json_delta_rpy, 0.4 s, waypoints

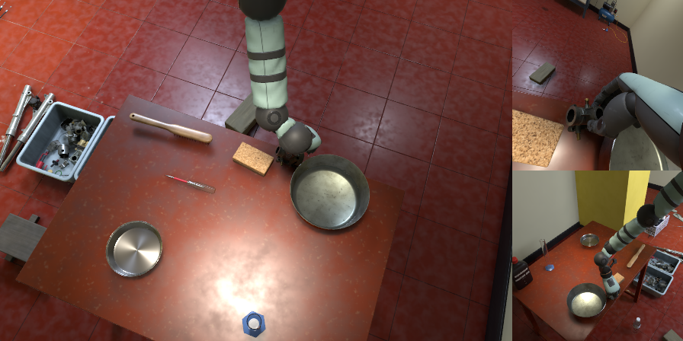R 251 244 66, 15 -14 -98, -93 31 -19, 20, tips 14 26 124, 22 61 125, 5 61 125, -12 43 56, -28 40 50. Base. Camera 753 311 1087, -36 -13 -92, -36 93 1

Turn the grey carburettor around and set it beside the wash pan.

{"arm": {"position": {"x": 0.1, "y": 0.0, "z": -0.9}, "grip": 0.23, "thumb": {"thumb_x": 0.0, "thumb_y": -0.9, "thumb_z": -0.1}, "index": {"index_x": 0.0, "index_y": 0.9, "index_z": -0.2}, "middle": {"middle_x": 0.0, "middle_y": 1.0, "middle_z": -0.1}, "ring": {"ring_x": 0.2, "ring_y": 0.1, "ring_z": 0.0}, "little": {"little_x": 0.2, "little_y": 0.1, "little_z": -0.1}}}
